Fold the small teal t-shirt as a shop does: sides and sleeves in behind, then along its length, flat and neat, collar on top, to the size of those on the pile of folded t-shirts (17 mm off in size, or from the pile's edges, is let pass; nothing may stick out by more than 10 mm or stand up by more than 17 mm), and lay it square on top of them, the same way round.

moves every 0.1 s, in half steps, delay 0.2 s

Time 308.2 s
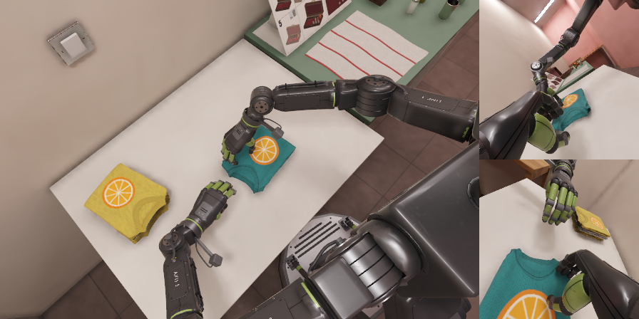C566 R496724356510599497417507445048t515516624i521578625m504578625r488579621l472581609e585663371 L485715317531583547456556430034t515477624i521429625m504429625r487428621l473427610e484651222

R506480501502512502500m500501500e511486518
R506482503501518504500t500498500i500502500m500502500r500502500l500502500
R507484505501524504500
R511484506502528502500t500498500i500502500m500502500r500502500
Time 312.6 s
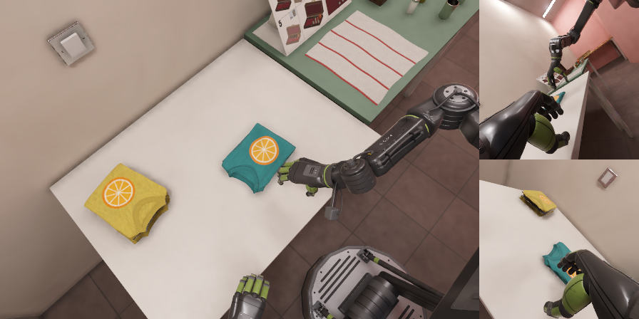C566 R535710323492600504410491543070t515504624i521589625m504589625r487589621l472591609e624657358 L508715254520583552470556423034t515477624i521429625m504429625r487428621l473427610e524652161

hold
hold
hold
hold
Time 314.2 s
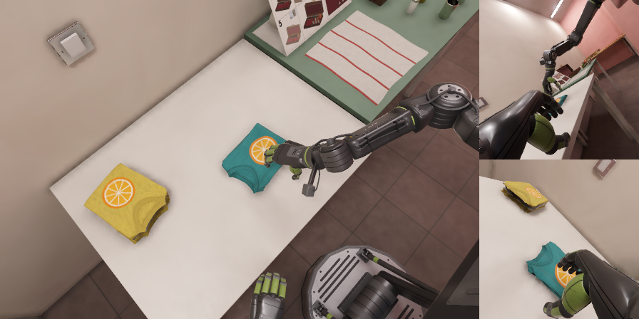C566 R525711338494600503413494548072t515503624i521591625m504591625r487591621l473589609e621656356 L520716256517578560478562425038t514480624i521427625m504426625r487426621l473424610e524642160

R474504542501508498500i500501500 L547506512510488497500m500499500r500499500
R478506539500508500500t500499500i500501500m500502500l500503499 L546506514510488497500t500502500i500498500m500498500r500498500l500498500
R481508536498508499500i500501500 L543506516510488497500
R482510532498508499500t500498500i500502500r500501500 L539506521511488500500t500503500i500498500m500498500r500498500l500497500
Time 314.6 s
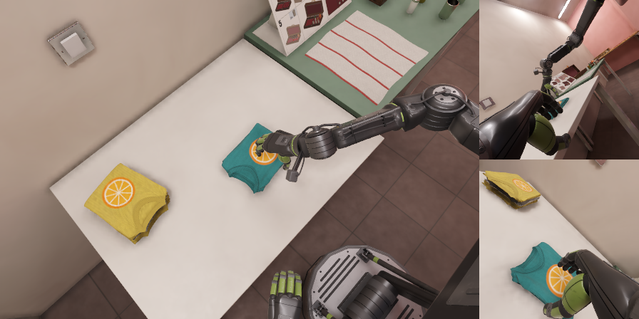C566 R518713349496600503416496554076t515502624i521592625m504592625r487593621l473591609e615656353 L531718258512573567487568428043t515482624i521424625m504424625r487424621l473422610e525646159

R484510528498508499500i500501500m500501500l500502499 L536510524511486500500
R486512522499508497500t500498500i500502500m500501500r500502500l500502499 L534510525511486500500t500503500i500498500m500498500r500497500l500497500
R489512519501508498500i500501500 L531512526510488501500i500498500m500498500r500498500
R493514514500508500500t500498500i500502500m500502500r500502500 L530514528512488502500t500503500i500497500m500497500r500497500l500498499
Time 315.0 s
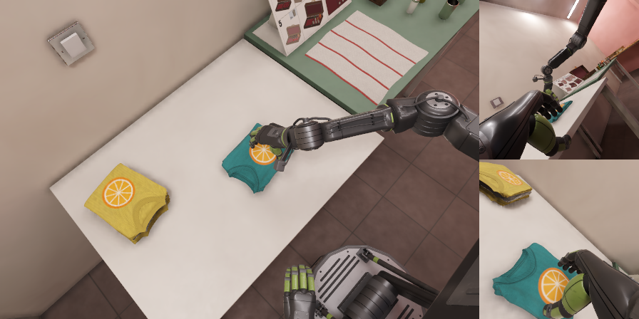C566 R514715355498600501419498558079t515500624i521594625m504593625r487594621l473595607e612656351 L538720263507568573494573432047t515484624i521422625m504422625r487422621l473419610e529655157

R496518511t500499500 L532518530513488500500
R499522510500502500500t500498500i500502500m500503500r500502500l499504498 L532520530511488500500t500503500i500498500m500498500r500498500l500498500
R499530508 L527518531510488501500
R499534504 L525518530508488501500t500502500i500498500m500498500r500498500l500498500
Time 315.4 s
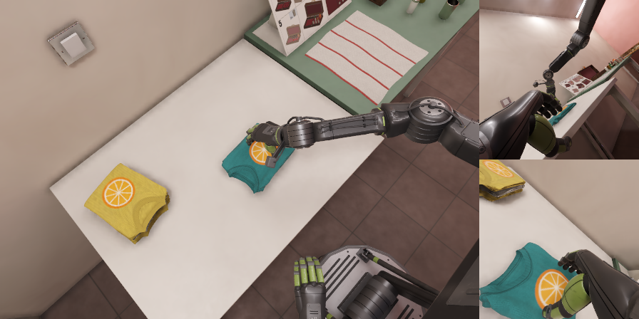C566 R512719358499600501422499562082t515498624i521595625m504595625r487596622l473594607e609658347 L544723269499562579500579438052t515487624i521420625m504420625r487419621l473417609e538670155

R501530503 L523520530508490501500
R502524501 L522518527508490501500t500502500i500498500m500498500r500498500l500498500
R502518501 L518516526508490501500
R503516499 L517516525506492500500i500498500m500498500r500498500
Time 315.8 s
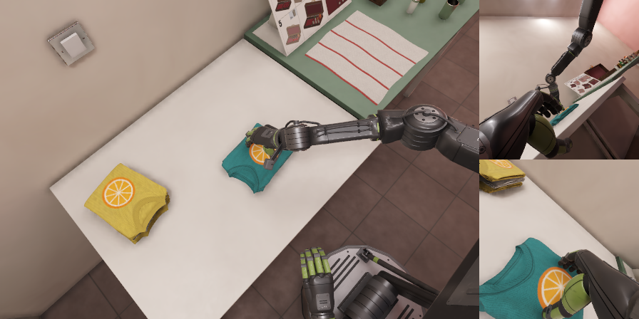C566 R511726360499600501422499563085t515496624i521597625m504597625r487597622l473595607e607662344 L550728277491555583505583445057t515489624i521418625m504417625r487417621l472415609e551687159

R503512499 L515514524506494500500m500499500
R502508501 L512512519506494500500
R502504501 L507506511
hold
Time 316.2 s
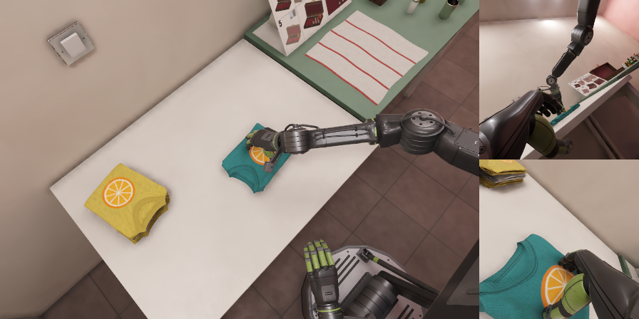C566 R511730359499600501422499563086t515496624i521597625m504597625r487597622l473595607e606664342 L552732282486551585508586450060t515490624i521416625m504416625r487415621l472413609e558695163

Ri500501500
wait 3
R504502499
R508502496
R511502493500498500500
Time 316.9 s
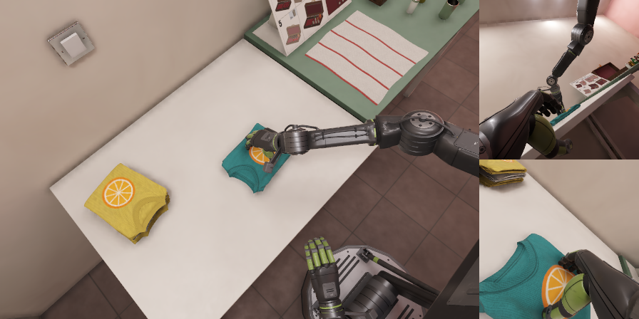C566 R511730359499600501422499562086t515496624i521597625m504597625r487597622l473595607e606664342 L553732283485550585508587451060t515490624i521416625m504416625r487415621l472413609e558695164

R514502490498494499500e512496513
R517500487498494499500
R518500485500494500500t501499500i500499500m500499501
R520502486500492500500
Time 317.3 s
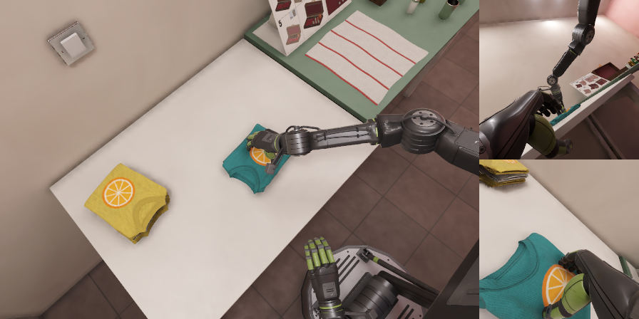C566 R512731358499600501421499561086t515497624i521598625m504598625r487597622l473595607e608664344 L553732283485550585508587451060t515490624i521416625m504416625r487415621l472413609e558695164

R521502484498492499500i500498501
R521502484498492499500
R523500483500490500500
R524502481500490500500t500498500m499498500
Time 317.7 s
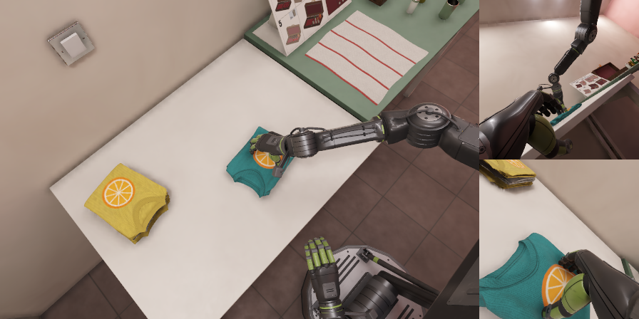C566 R516730355499600501417499556086t516497625i521598625m504598626r487597622l473595607e613664348 L553732283485550585508587451060t515490624i521416625m504416625r487415621l472413609e558695164

R524502481498490499500
R524502481499490497500i500499500
R526502480499490497500t500503500r500496500l499500500
R526502480500490500500t500509501i500498500m501499500
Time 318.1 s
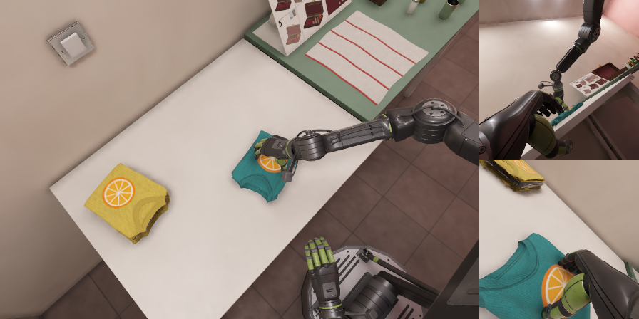C566 R520730351498600501413498550086t515496625i521597626m503598626r487597622l473595607e617664352 L553732283485550585508587451060t515490624i521416625m504416625r487415621l472413609e558695164

R526502480500490500500t500514501i500495501m501497500
R524502481498490499500t500510501r500498500l500501500e517494512
R523502483498490499500t500503500r500498500l500501500
R521502482500490500500t500498500i500498500m500498500r500497500l500499500
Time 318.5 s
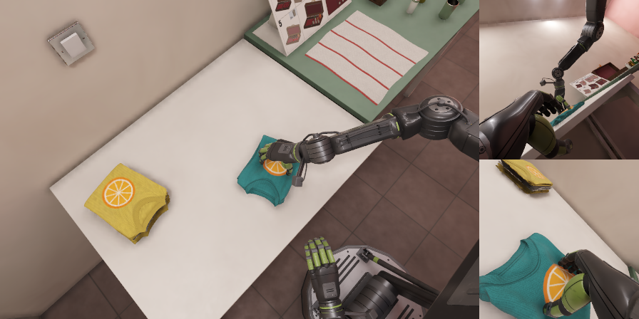C566 R524730348498600501410498544077t515504625i521596626m504597625r487594621l472592608e621665354 L553732283485550585508587451060t515490624i521416625m504416625r487415621l472413609e558695164

R521502482501492498500t500495499i500500499l500499500
R521502482499492497500t500495499
R520502486498492499500l499502499
R517502487500494500500i500499500m500498500r500498500l499502500
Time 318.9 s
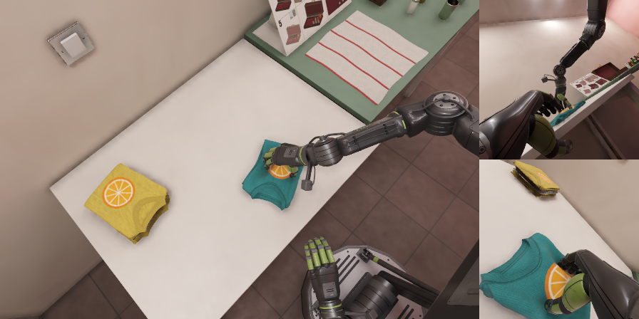C566 R528730344499600501407498538072t515507626i521594626m504595625r487591621l473590609e624664356 L553733283485550585508587451060t515490624i521416625m504416625r487415621l472413609e558695164

R515502486500494500500
R515502488498494499500r500498500
Rt500499500
hold
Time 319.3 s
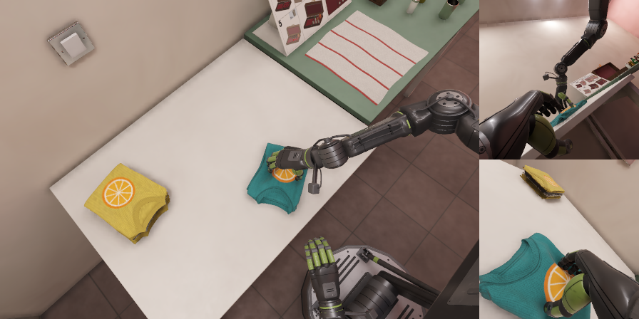C566 R531730342498600501406498533075t515504625i521594625m504594625r487589621l472590609e627664357 L553732283485550585508587451060t515490624i521416625m504416625r487415621l472413609e558695164

Rl500499500
hold
R505500498t500499500
R507500498500498500500t500497500i501500500m500499500r500501500l500502500
R508500496500496500500t500495500i500502500m500502500r500506500l500506498
R508500496501494498500t500492500i500504500m500504500r500510500l500509497
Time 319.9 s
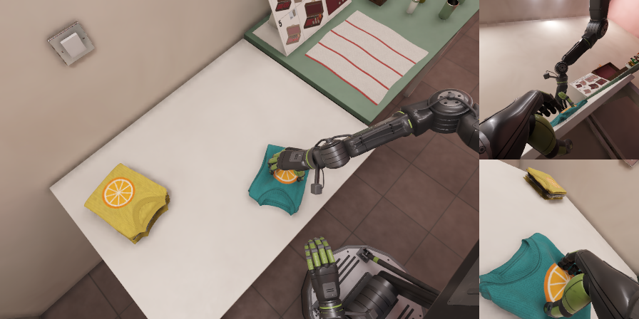C566 R532730341499600500405499531075t515504625i521594626m504594625r487589621l472590609e628664358 L553732283485550585508587451060t515490624i521416625m504416625r487415621l472413609e558695164

R508500494501494498500i500504500m500504500
R508500494500492500500t500493499i500504500m500504500r500506500l500505498
R508500494500492500500t500494499i501504500m500504500
R508500494500492500500
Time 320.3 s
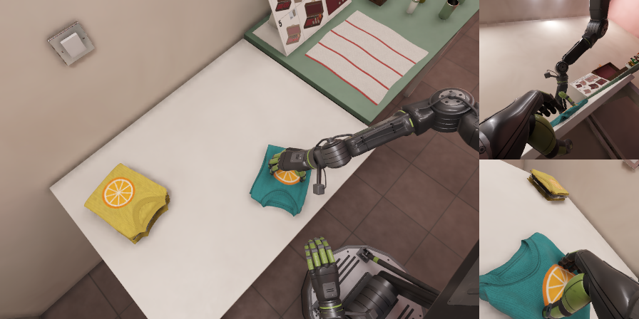C566 R533730340499600501404499528085t515497625i521597626m504598625r487598622l472597606e628664358 L553732283485550585508587451060t515490624i521416625m504416625r487415621l472413609e558695164

R508498494500490500500m501501500
R509498493498486499500t501499500
R511498493498486499500t500504501i500499500m501499500r500496500l500497502
R511498493499486502500t500510502i500495501m500497501
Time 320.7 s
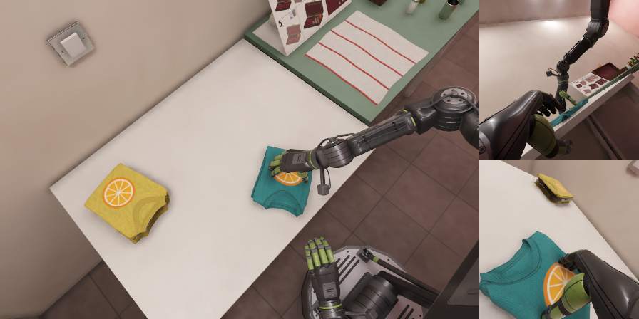C566 R534730339499600501402499520095t515491624i521601625m504602625r487600622l472600605e630663359 L553732283485550585508587451060t515490624i521416625m504416625r487415621l472413609e558695164

R509500493500484500500t500516503i499492502m500495501
R509500493500484500500t500515502i500492502m500495501e502488505
R511498493500484500500t500509501i500495501r500499500
R513500492500482500500t500503500i500498500m500499500
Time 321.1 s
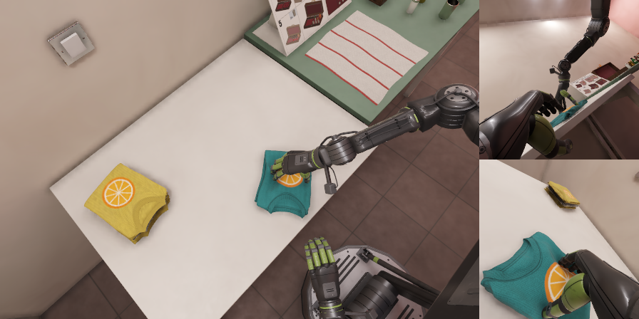C566 R536731338499600500401499510084t515499626i521598626m504600626r487596622l472595607e631662360 L553732283485550585508587451060t515490624i521416625m504416625r487415621l472413609e558695164

R512500491500482500500t500498499r500498500l500501500
R512500491500482500500t500495499i500501499
R512500491500482500500t500494499
R512500490498482499500t500495499r500498500l500499500
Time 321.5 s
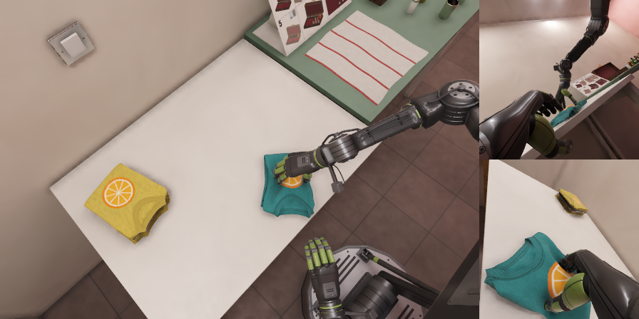C566 R538730336498600500400498497074t515507627i521595627m504597626r487595622l472595607e632660361 L553732283485550585508587451060t515490624i521416625m504416625r487415621l472413609e558695164

R512500490499482497500t500496499i500501500
R512498491500482500500t500497499l500499501
R512498490500480500500t500497500
R512500490500480500500t500498500
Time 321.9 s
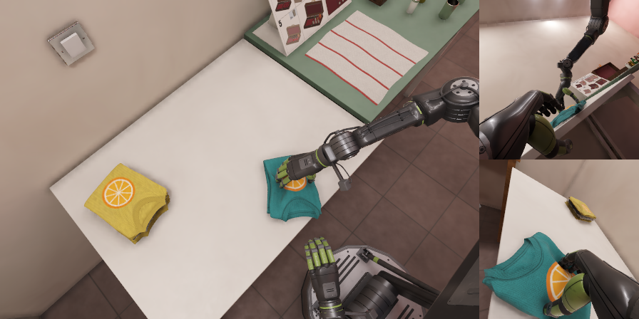C566 R540731334499600500402499482081t515501625i521597626m504598626r487593622l472594607e634658362 L553732283485550585508587451060t515490624i521416625m504416625r487415621l472413609e558695164

R512500491500480500500e501492503
R512498491500480500500e501492503
R512498490501480498500e500498500
R512500490501480498500t500499500
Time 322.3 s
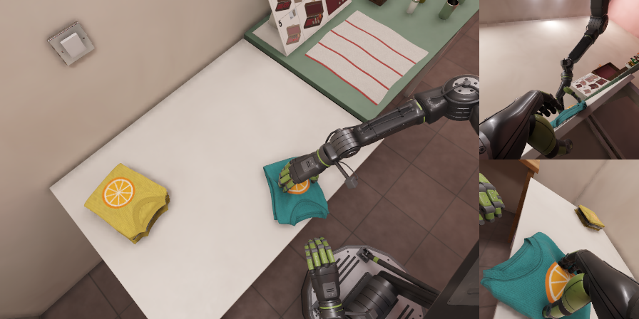C566 R542731332498600500405498467084t515499625i521597626m504598626r487593622l472594607e634656363 L553732283485550585508587451060t515490624i521416625m504416625r487415621l472413609e558695164

R512500490498482499500
R512500491498482499500
R512498491500482500500
R510498491500482500500
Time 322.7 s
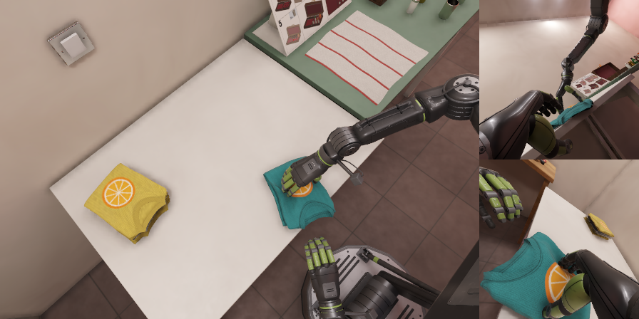C566 R544731330499600499411499454085t515498625i521597626m504598626r487593622l472594607e635658363 L553733283485550585508587451060t515490624i521416625m504416625r487415621l472413609e558695164

R510498491500484500500
R509500493500484500500
R511500493500486500500e500502500
R509498493500486500500e496496501
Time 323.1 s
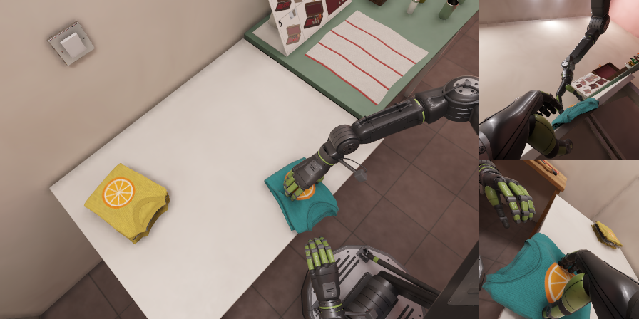C566 R546730328499600499418499443085t515497625i521597626m504598626r487593622l472594607e635659362 L553732283485550585508587451060t515490624i521416625m504416625r487415621l472413609e558695164

R509498493500486500500e496500499
R508500494500488500500
R508500494500490500500
R506500494501490498500
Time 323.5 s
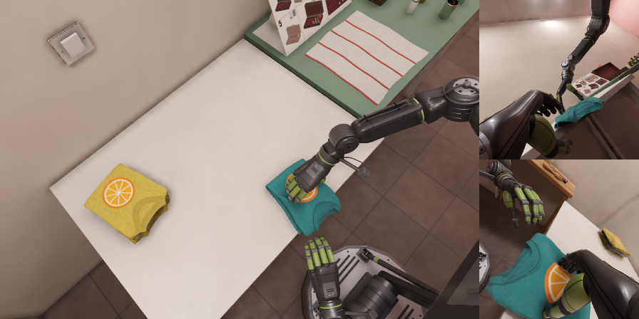C566 R548730327499600499424498435085t515497625i521597626m504598626r487593622l472594607e635659362 L553732283485550585508587451060t515490624i521416625m504416625r487415621l472413609e558695164

R506498494501490498500
hold
hold
hold
